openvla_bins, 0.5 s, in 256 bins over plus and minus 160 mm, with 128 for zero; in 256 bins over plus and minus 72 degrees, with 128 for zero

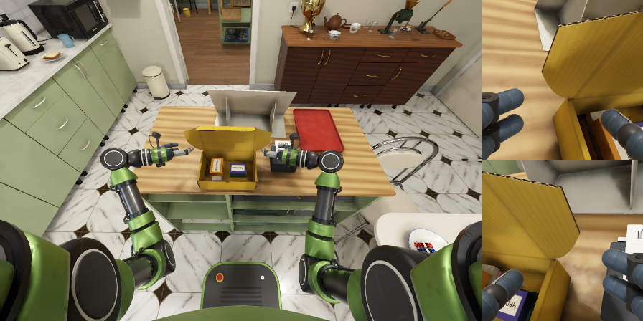R 132 -46 741, -41 -27 87, 91 -11 40, 63, tips 0 -40 146, 12 40 147, -12 40 147. L -246 -50 742, 43 -26 87, 90 12 -41, 62, tips 0 40 146, 12 -39 147, -12 -39 147. Base. Head 0 54. Camera 745, 0 -58 -81

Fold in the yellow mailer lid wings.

124 95 156 128 120 117 128 128 128 128 128 128 128 128 128 128 132 94 156 128 137 140 126 128 128 128 128 128 128 128 128 128 128 128 128 128 128
